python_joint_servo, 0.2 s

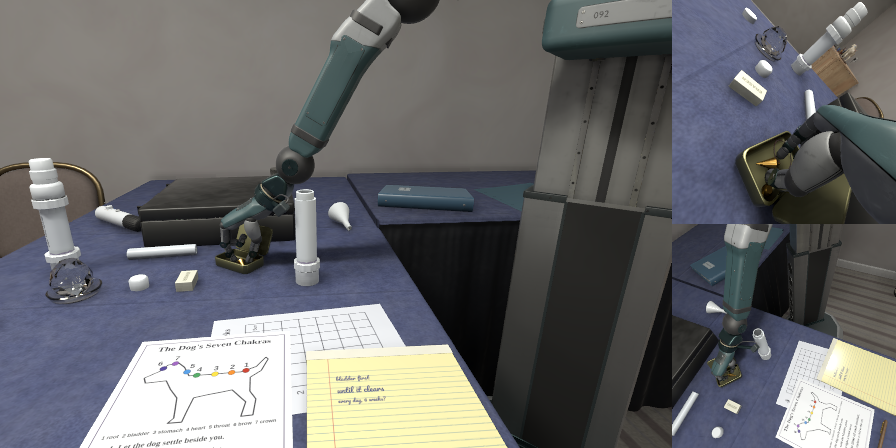R joints 61 98 52 -11 -6, 394 -570 20, -3 -8 -100, 56 -83 5, 8, tips 15 30 124, 15 63 125, 6 44 74. Torso joints 875. Camera 837 62 335, -73 -61 -31, -64 77 0
arm.servo_j([1.059, 1.715, 0.915, -0.191, -0.108])
arm.gripper.move(0.008)
arm.move_thumb(0.015, 0.030, 0.124)
arm.move_index(0.015, 0.063, 0.125)
arm.move_middle(0.006, 0.044, 0.074)
torso.move(0.875)

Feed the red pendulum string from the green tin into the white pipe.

arm.servo_j([1.058, 1.717, 0.912, -0.190, -0.107])
arm.gripper.move(0.003)
arm.move_thumb(0.015, 0.034, 0.124)
arm.move_index(0.016, 0.060, 0.125)
